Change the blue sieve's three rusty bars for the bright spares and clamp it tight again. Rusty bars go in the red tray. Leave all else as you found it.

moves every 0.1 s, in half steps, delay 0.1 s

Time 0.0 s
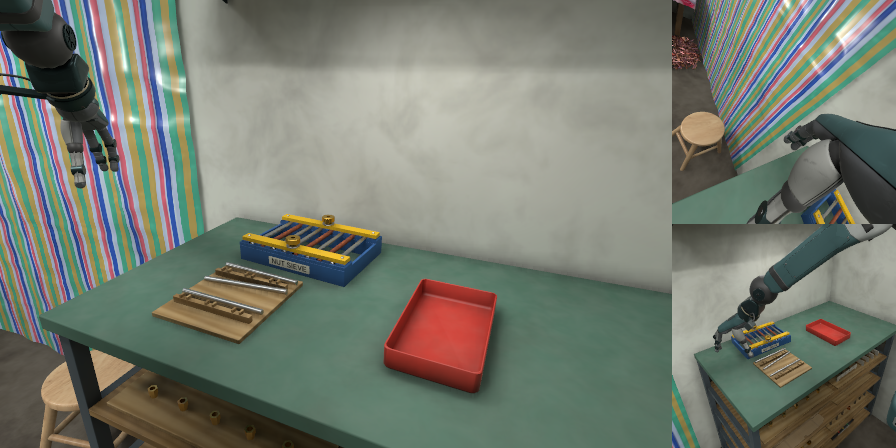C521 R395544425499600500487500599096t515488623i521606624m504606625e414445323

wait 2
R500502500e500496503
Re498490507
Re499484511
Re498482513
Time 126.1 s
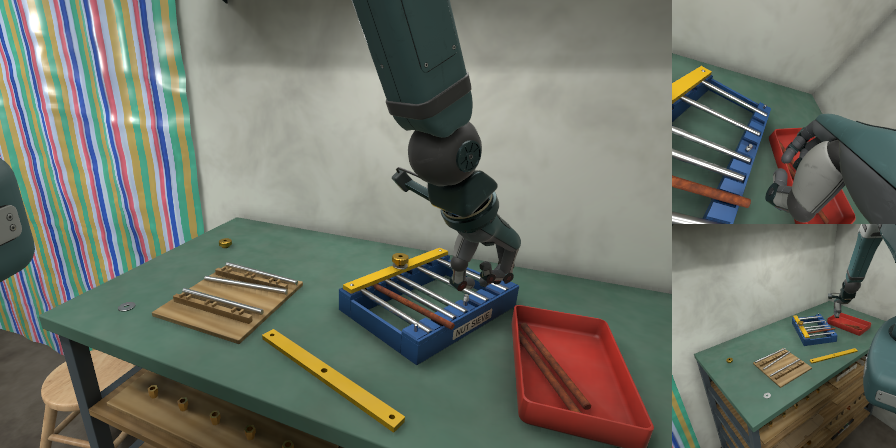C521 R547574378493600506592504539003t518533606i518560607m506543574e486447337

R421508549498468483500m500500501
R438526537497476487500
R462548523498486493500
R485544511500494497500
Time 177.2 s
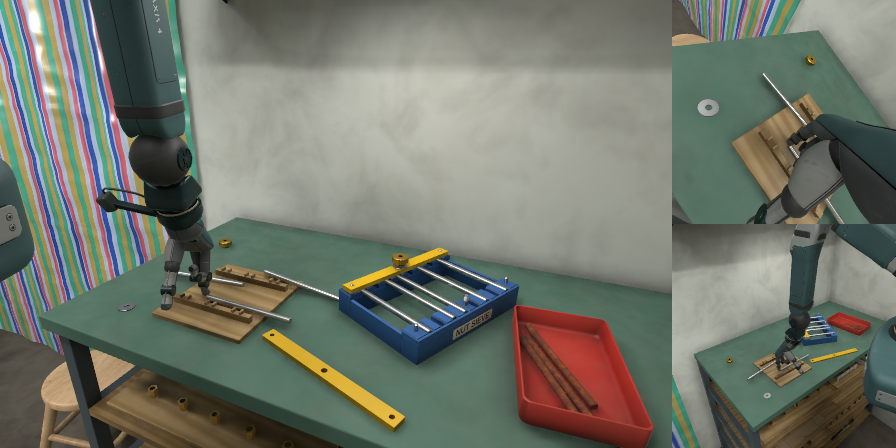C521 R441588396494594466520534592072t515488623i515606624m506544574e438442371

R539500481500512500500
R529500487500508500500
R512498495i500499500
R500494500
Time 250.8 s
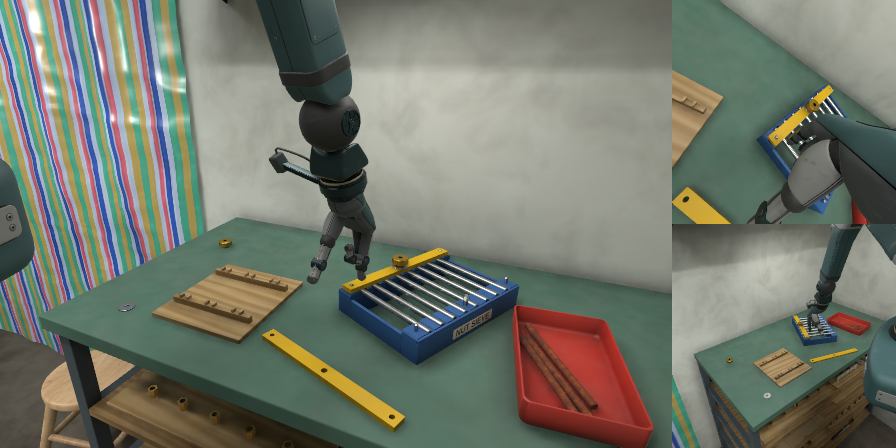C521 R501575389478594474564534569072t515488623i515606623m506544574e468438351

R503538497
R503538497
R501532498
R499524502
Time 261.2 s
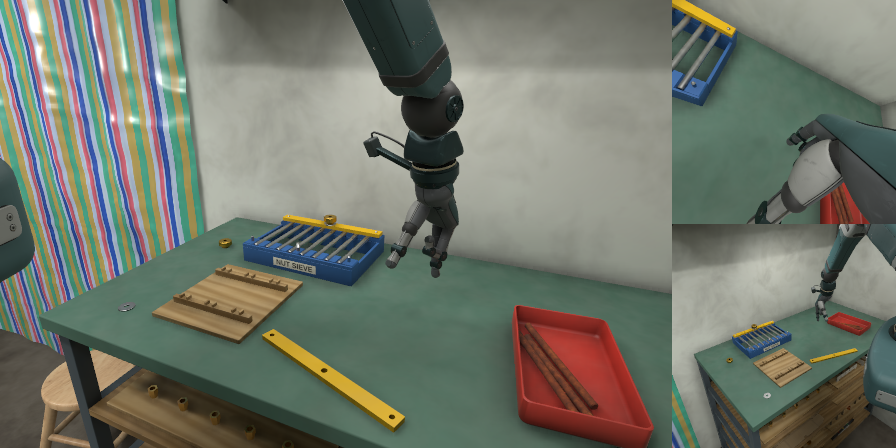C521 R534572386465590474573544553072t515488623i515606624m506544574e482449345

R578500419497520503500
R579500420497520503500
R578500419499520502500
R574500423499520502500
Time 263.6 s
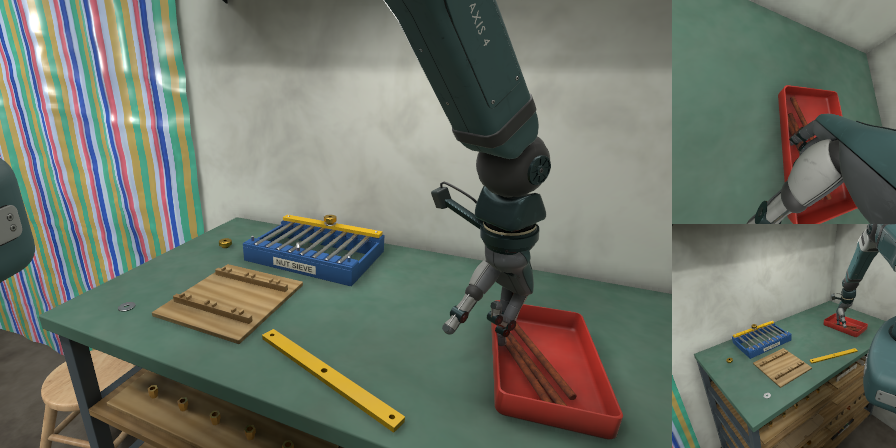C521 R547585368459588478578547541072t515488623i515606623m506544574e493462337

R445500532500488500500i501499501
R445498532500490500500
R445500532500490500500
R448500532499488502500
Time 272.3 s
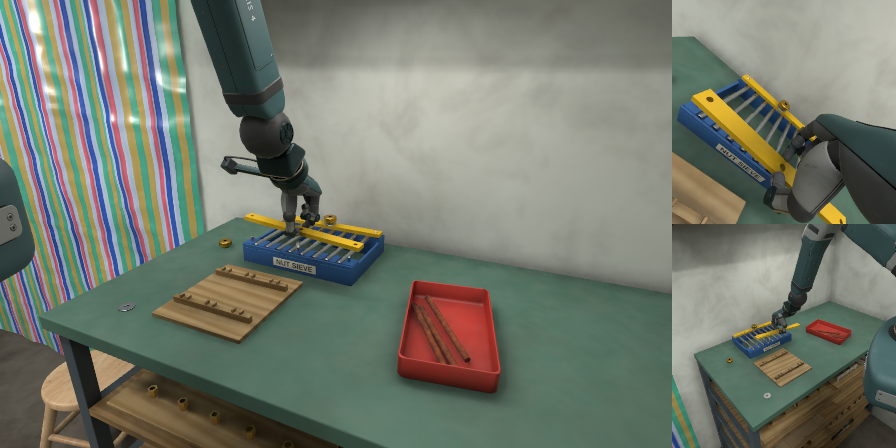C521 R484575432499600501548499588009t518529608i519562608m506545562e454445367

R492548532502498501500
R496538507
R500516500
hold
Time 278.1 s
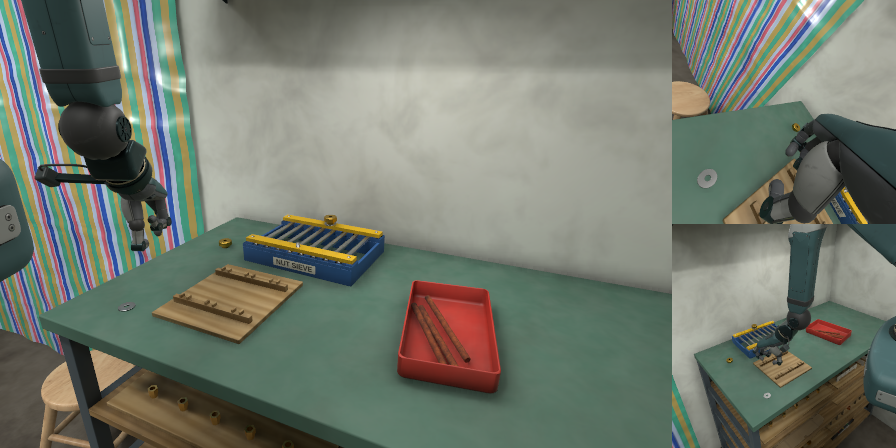C521 R421572409503600500500500600023t517521607i517574608m506543574e424432365

R473576488500492500500
R490572497
R496566499
R497550500
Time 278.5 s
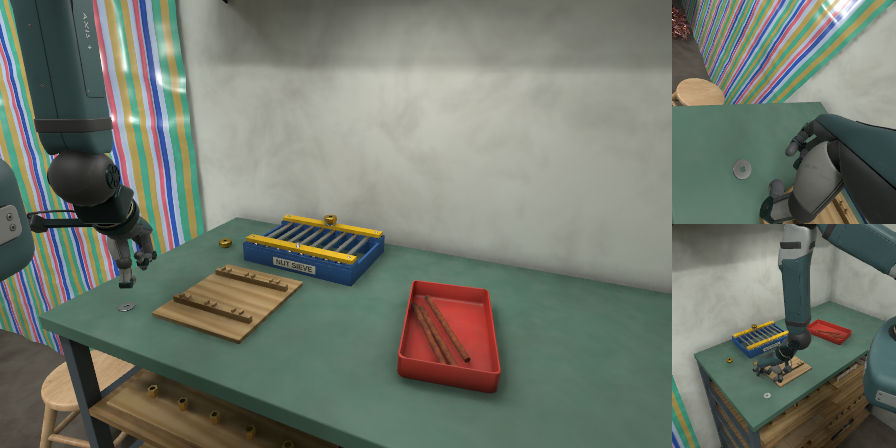C521 R416589406503600500495500600023t517521607i517574608m506543574e419448377

R500524500
hold
R501500498
R500500500
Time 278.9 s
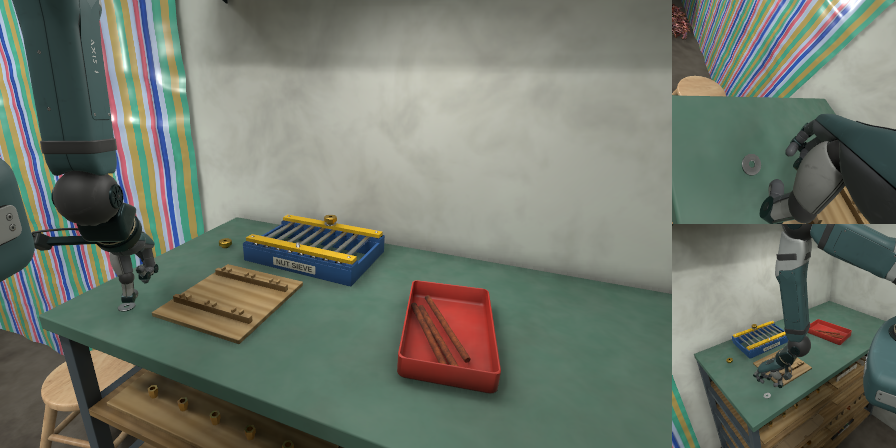C521 R415592406503600500495500600023t517521607i517574608m506543574e419451378

R493506499500498500500
R480514499500494500500
R470524499500492500500
R467528499500492500500
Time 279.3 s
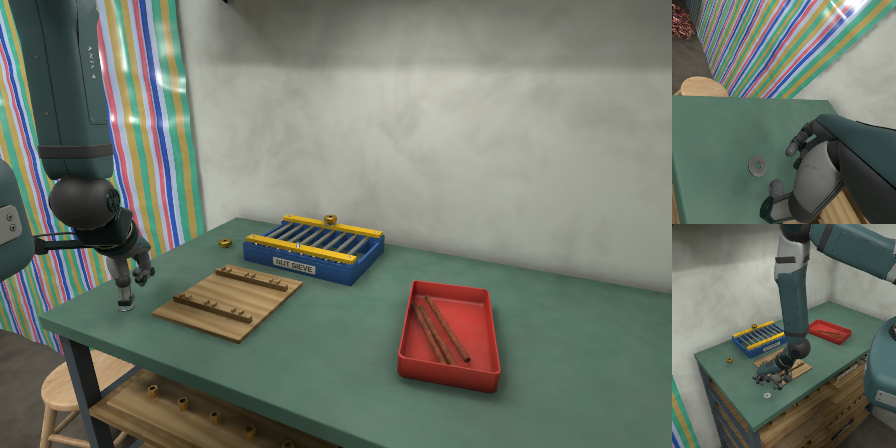C521 R413594406503600500492500600023t517521607i517574608m506543574e418453379

R476530498500494500500
R487524500
R496518499
hold
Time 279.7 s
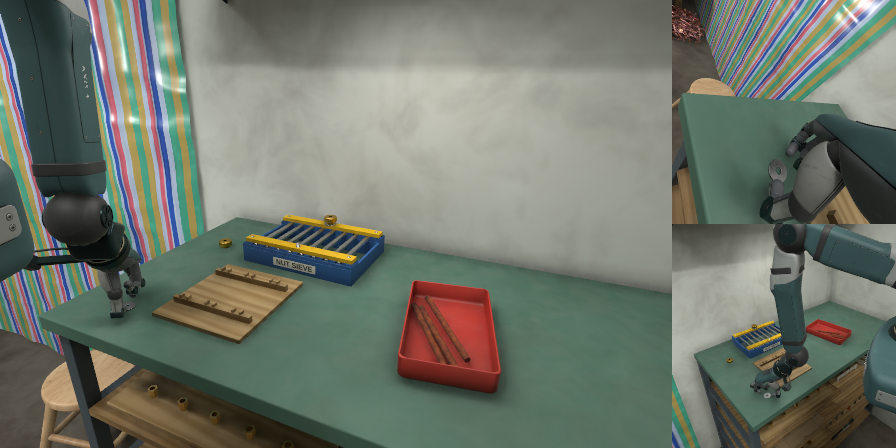C521 R409600406503600501489500599023t517521607i517574608m506543574e414459381

hold
Rt500505500i500495501
hold
hold
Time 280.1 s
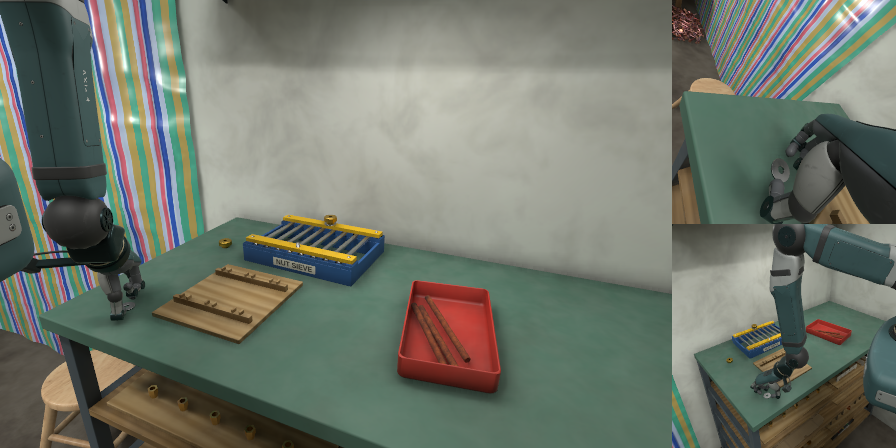C521 R409600406503600501489500599018t517524607i517570608m506543574e414460381

Ri501495500
Ri501495500
Rt501502500i501495500
Rt501503500i501495500
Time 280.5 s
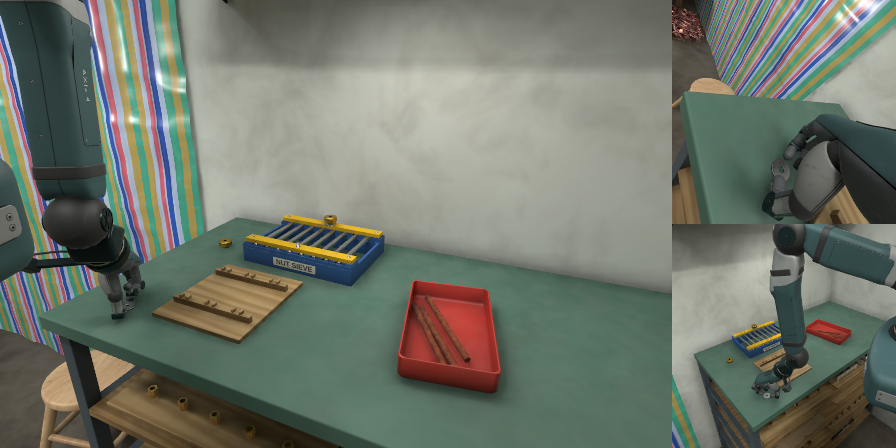C521 R409600406503600501489500599013t517526607i518565608m506543574e414460381

Rt500503499i500495500
Rt500500499i500498499
Rt500503498i500497498m500500497
R501500498
R500494500t500504498i501495498m500500497
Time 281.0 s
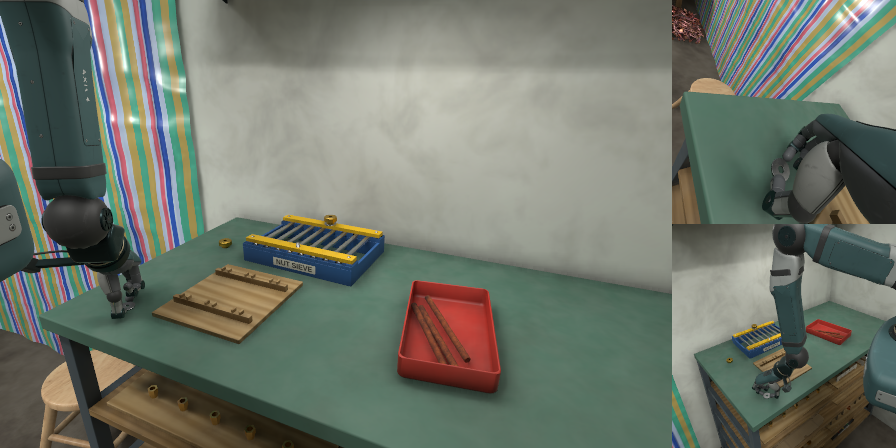C521 R409600406503600501489500599012t517526607i518564608m506543573e414460381

R502488501m500500497
R500482500
R500484500m500500497
R500490500
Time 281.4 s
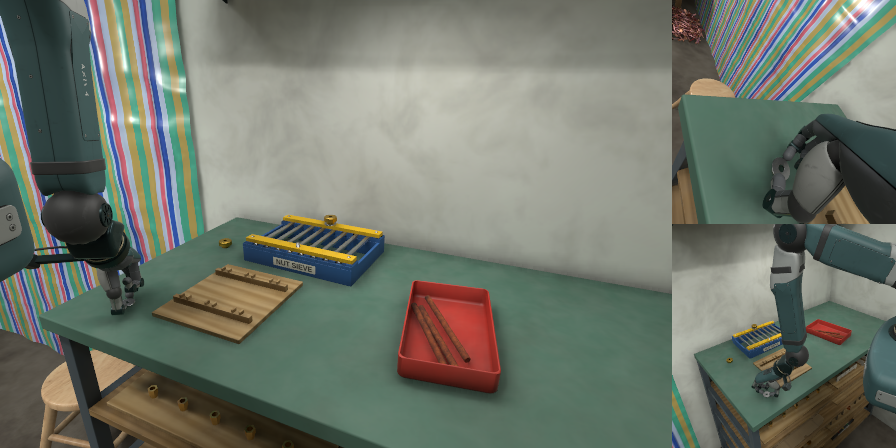C521 R409598406503600501489500599012t517527607i518565608m506544569e414457381

R500496500m500500497
hold
hold
R500474500m500501498
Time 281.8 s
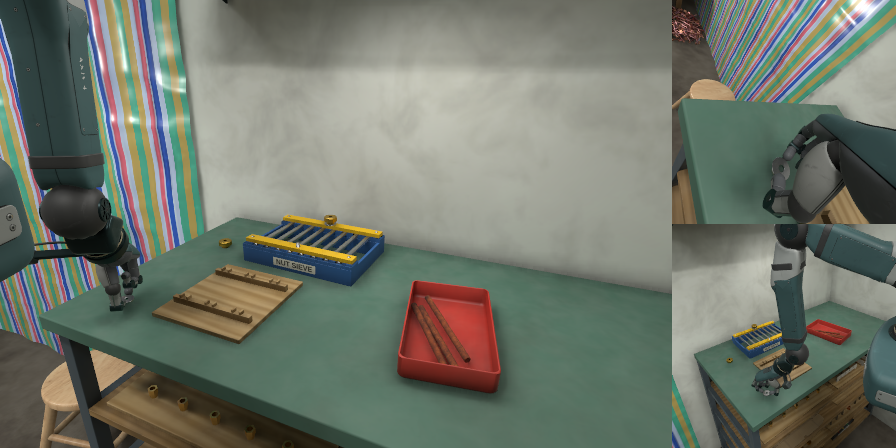C521 R409597406503600501489500599012t517527607i518565608m506544566e414456380

R500446500
R502424501
R506418502498502499500
R524422512497506500500
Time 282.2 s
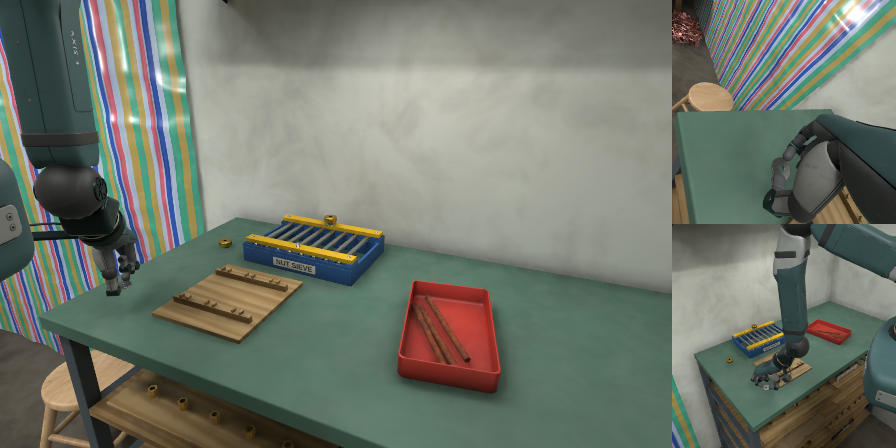C521 R409588406503600501489500599012t517527607i518565608m506545564e415447376

R542434522500512500500
R563460531500518500500
R580482538500520500500
R591496544500522500500
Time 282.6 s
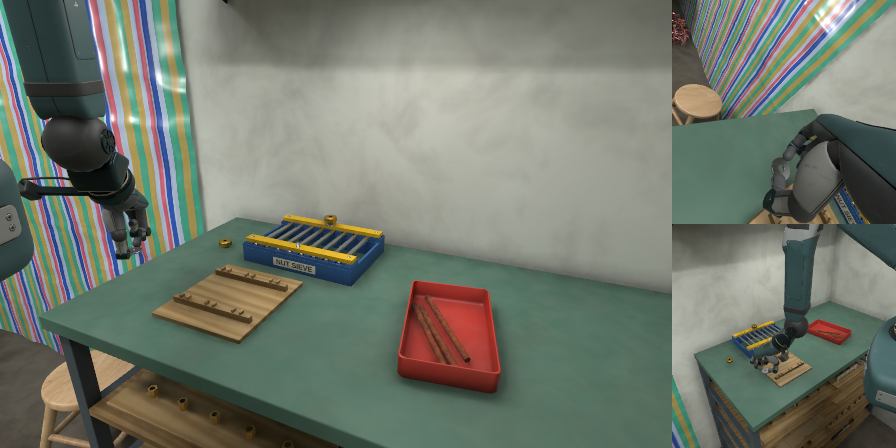C521 R416575410503600500496500600012t517527607i518565608m506545564e420435368

R597498546500524500500
R600500546500522500500
R600500546500522500500
R600500546500520500500
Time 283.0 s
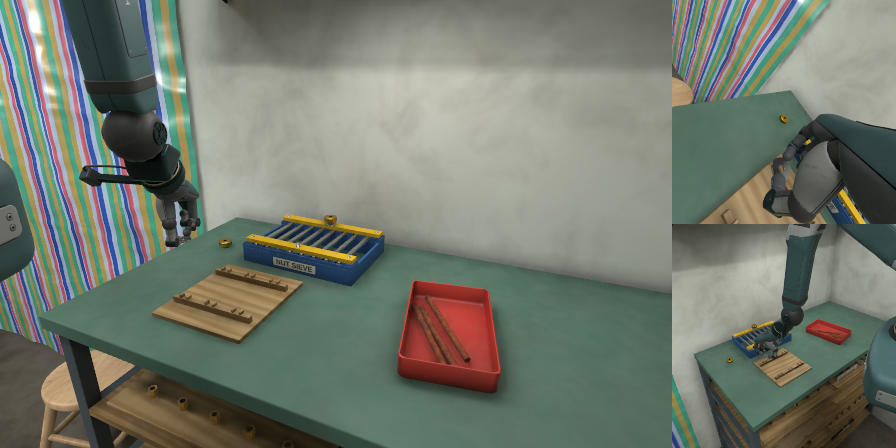C521 R435574419502600499512501599012t517527607i518565608m506545564e431436368

R600498546500520500500
R600498546501518498500
R600498546501516498500
R600500546501516498500
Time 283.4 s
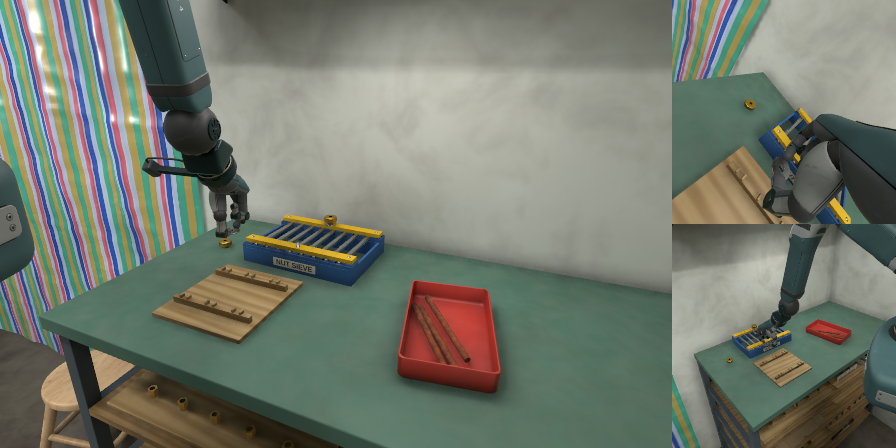C521 R455574429502600499526501597012t517527607i518565608m506545564e440440369

R598502545500516500500
R593512541500514500500
R582524536501512498500
R552542522
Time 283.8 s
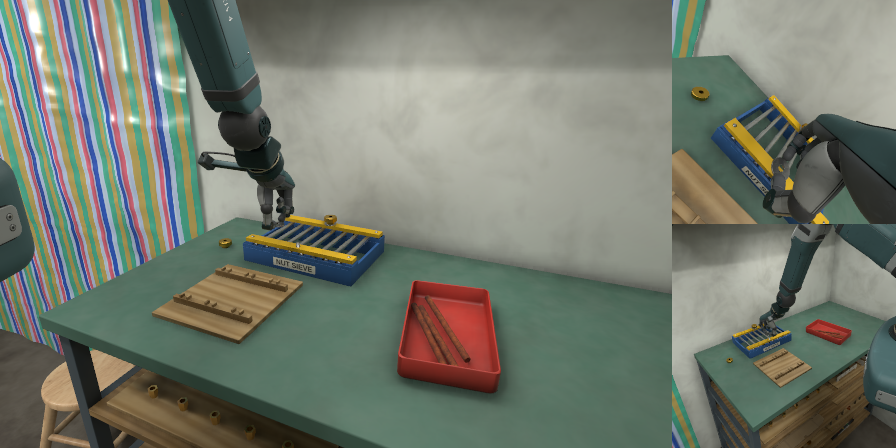C521 R474575438501600498537501593012t517527607i518565608m506545564e449446370

R522550508
R504536501
hold
hold
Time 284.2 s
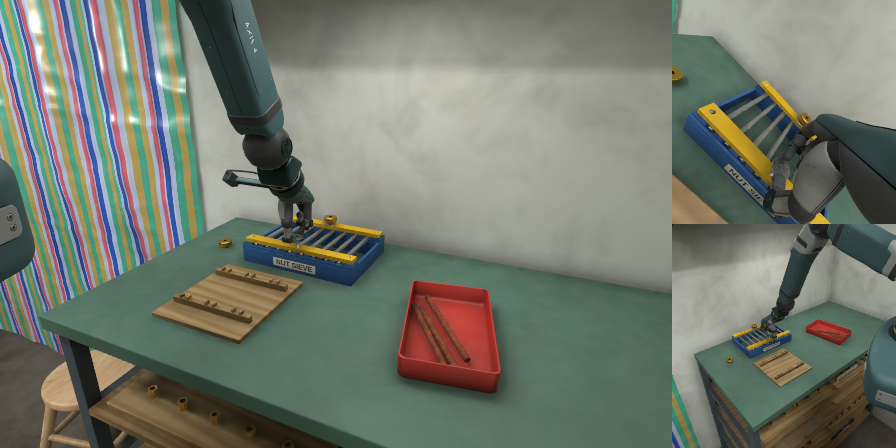C521 R481583441502600499539501592012t517527607i518565608m506545564e453455373

hold
R501506498
R501510498
R501512498
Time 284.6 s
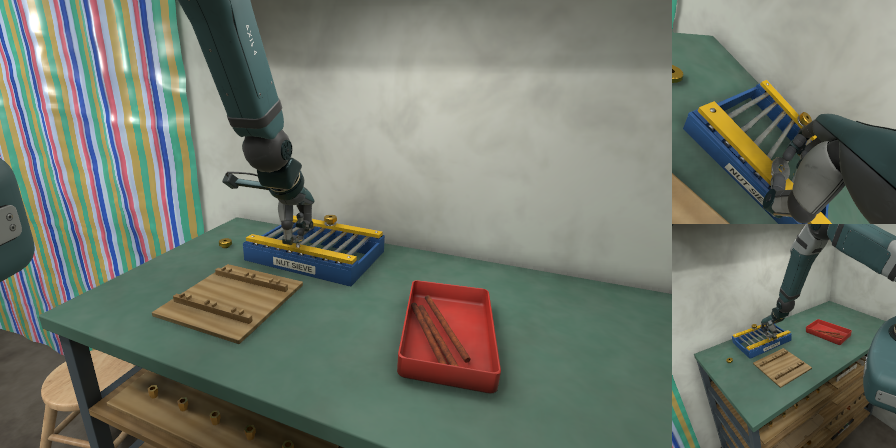C521 R481584441502600499539500592012t517527607i518565608m506545564e453455373

R500512500
R500512500
R500510500
Rt499502499
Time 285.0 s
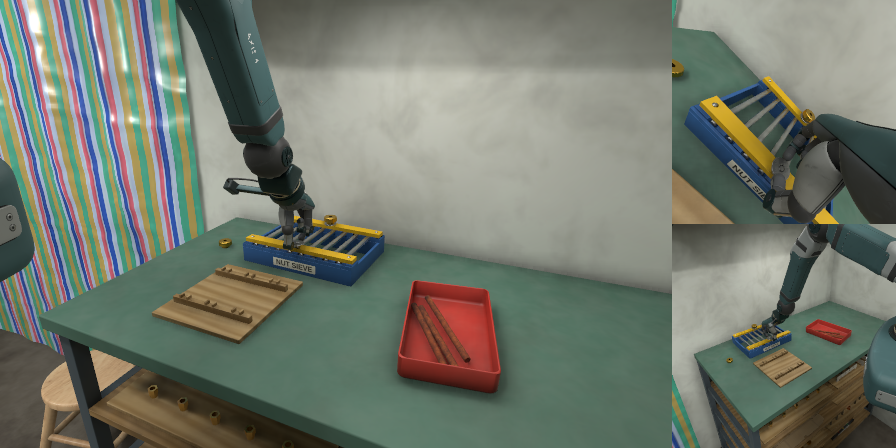C521 R481586441502600499539500592012t517527607i518565608m506545564e454457373

hold
hold
Rt500501499i501497499
Rt501500500i500501500
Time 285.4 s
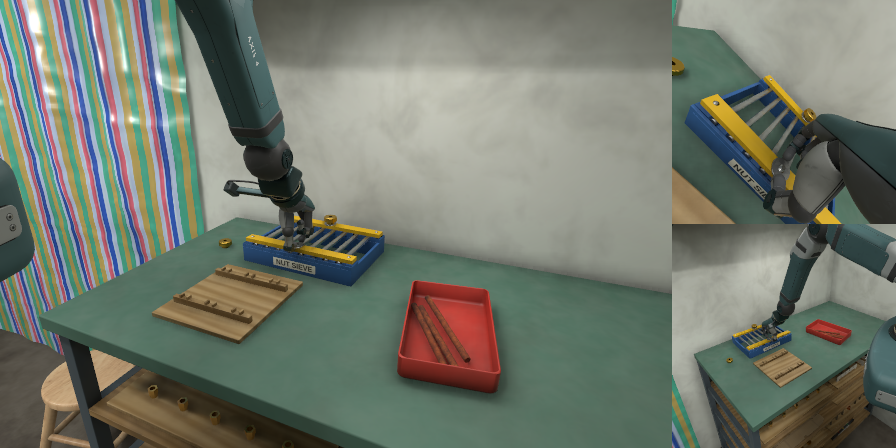C521 R481587441502600499539500592012t517527607i518565608m506545564e454458374

Rt500498500i499502500
Rt500495501i499505500
Rt499492500i499509500m500499503
Rt499494500m500499506
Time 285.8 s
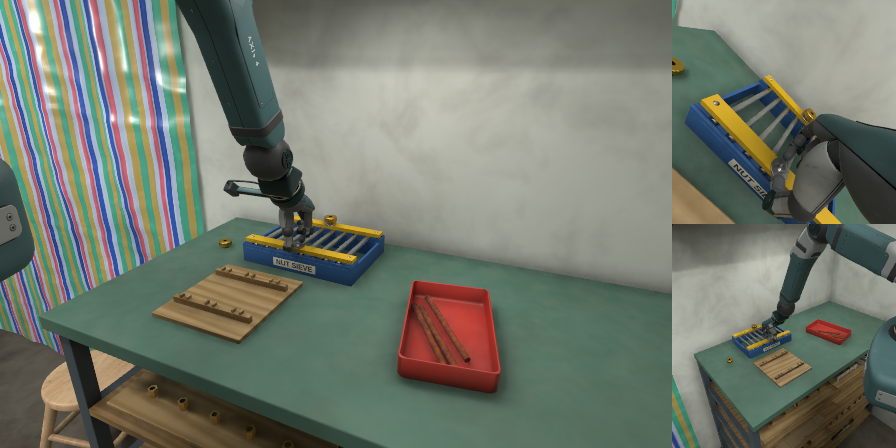C521 R481587441502600499539500592015t517525607i517567608m506545564e454458374

Rt499497499m500499507
Rt500500499i500501499m500500506
R500486500m500500504
R500462500m500500503
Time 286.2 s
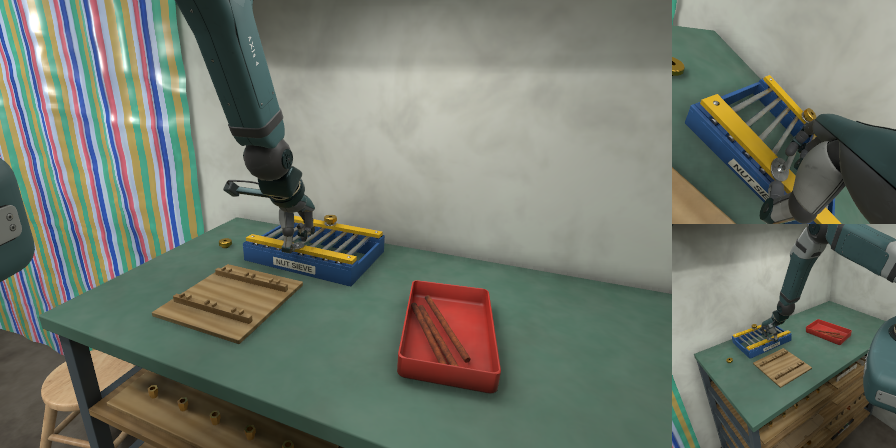C521 R481587441502600499539500592024t516520607i517574608m506543571e454458374

R500442500
R498436499
R500448500
R500474500
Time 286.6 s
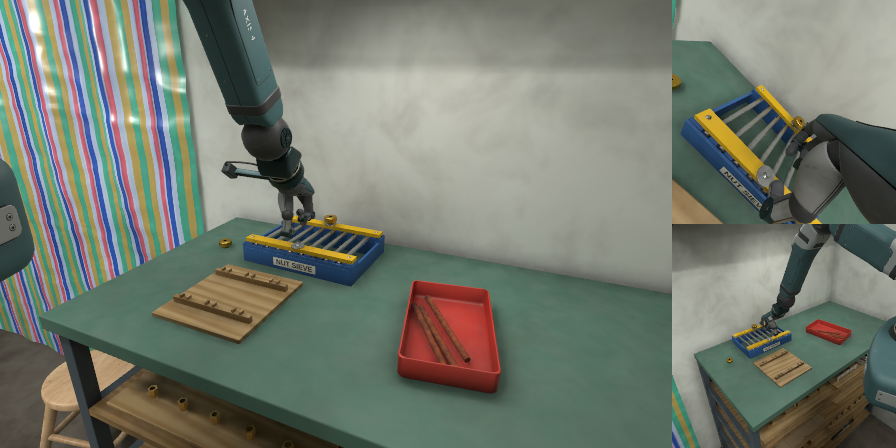C521 R481575441502600499539500592023t517520606i517574607m506543574e452448370

hold
hold
Ri500500501
Rt500498504i499503506m499500504
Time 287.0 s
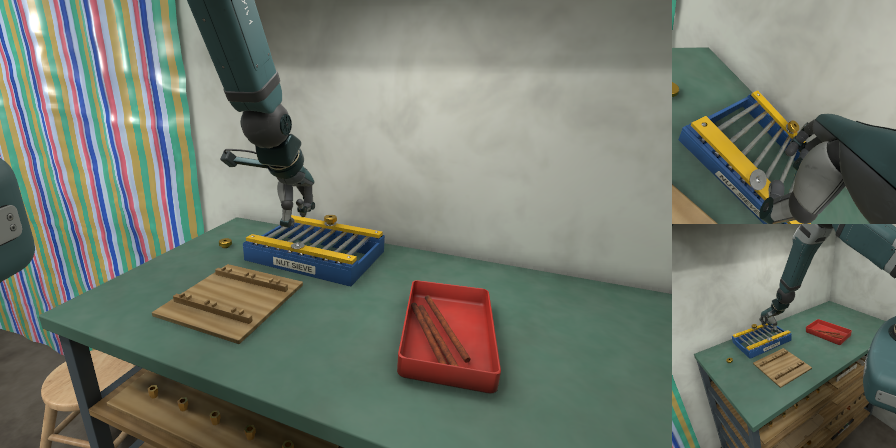C521 R481574441502600499539500592023t517520606i517574607m506543574e452448369

Rt501491513i501513515m499504522
Rt502479517i503524516m498525542
Rt499472512i506525510m500549544
Rt498477504i506517502m500558528
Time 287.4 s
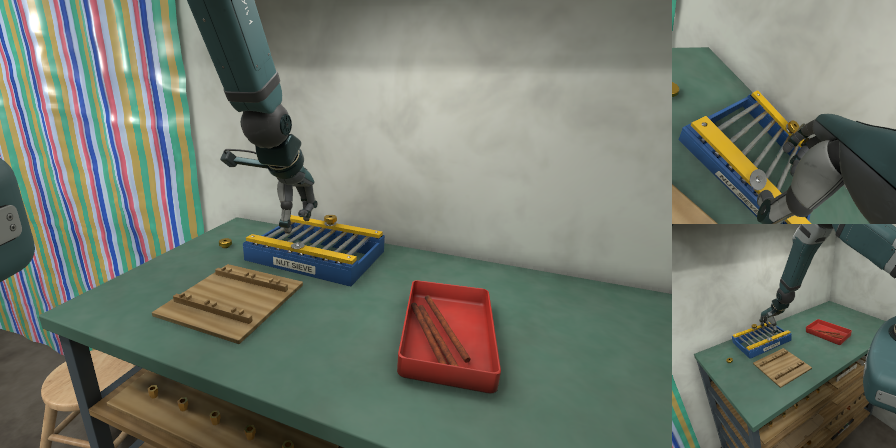C521 R481574441502600499539500592053t518506622i518594624m504554607e452448369

Ri505508499m502538509
Rt499495499m501520501
Rm501507500
hold
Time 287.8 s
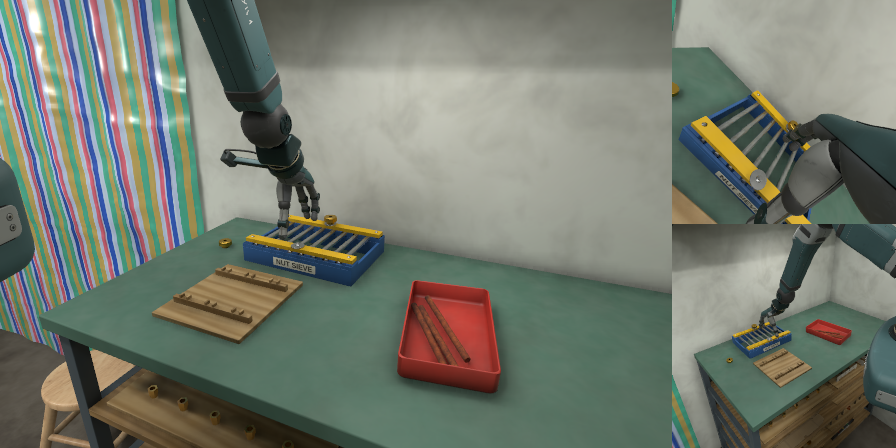C521 R481574441502600499539500592096t516488623i524606624m506604625e452448369

R496496502t500504501i500496501m500497500
R488482508500498500500
R473472520499494502500t500513501i500489501m500493500
R447480539499488502500t499515501i500486501m500488500
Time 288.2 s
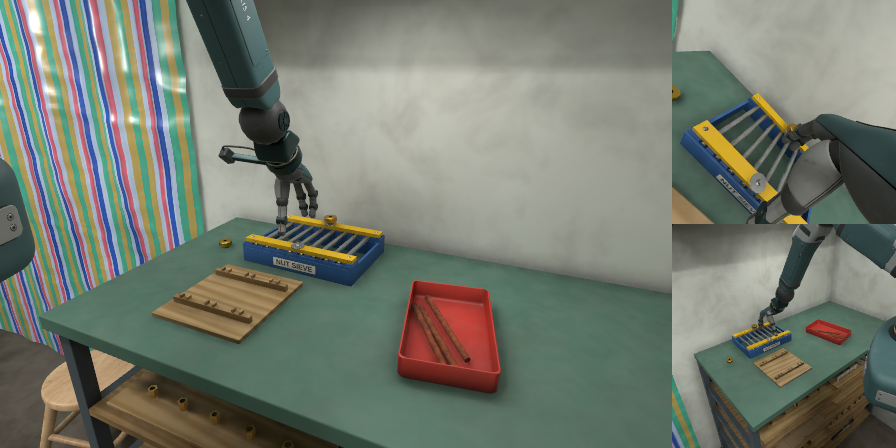C521 R480571442502600499538500592096t516491624i524602625m506603625e451447369

R426492555499484502500t499513500i500488500m500488500
R416500561496482502500t500511500i500489500m500489500
R413500561496482502500t500512500i500489500m500488500
R412500562497484503500t500507500i500489500m500488500
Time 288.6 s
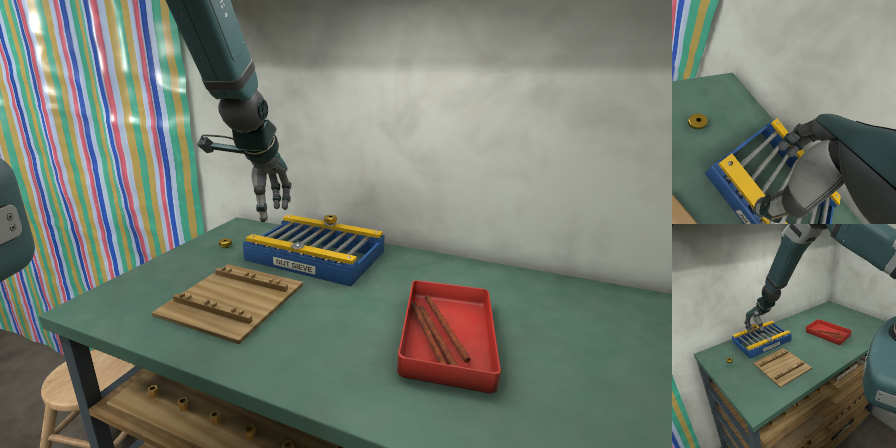C521 R465570453501600497528503596065t515508624i524586626m506589626e444447372

R412502562499484502500t500505500i500496500m500489500
R415510562497484500500t500503500i500496500m500495500
R423522556497486500500t500503500m500497500
R444548539499490502500t500503500
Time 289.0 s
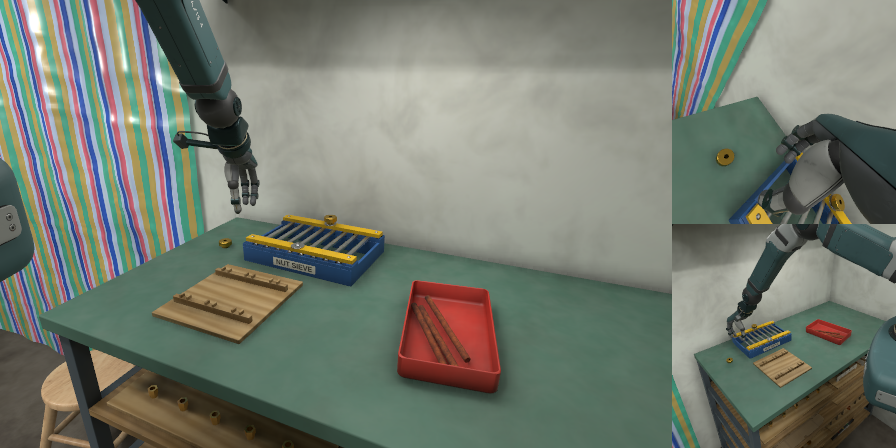C521 R448571466501600495516505599048t515515625i524578626m506577626e436453378

R467566522500494500500t500503499i500498499m500497499
R485568509t500501500i500499500m501500500
R495554503t500501500
R498530499m500501500
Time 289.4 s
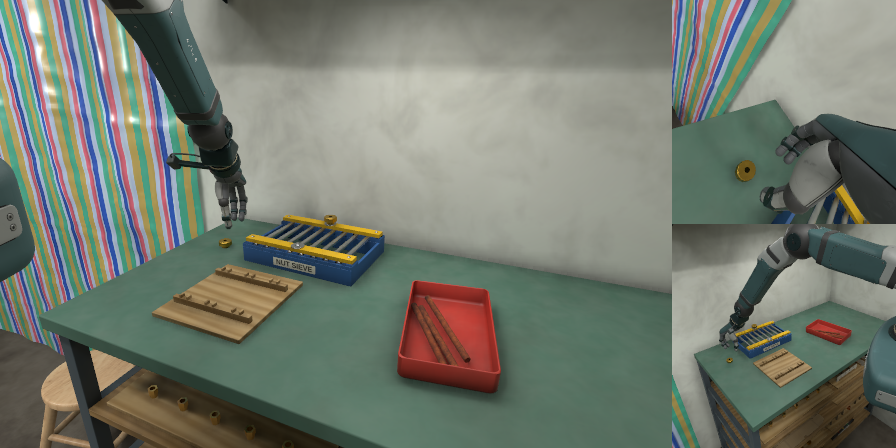C521 R442583470501600494512506599043t515517624i524576625m506576625e432465382

hold
R500500500
hold
R497504500
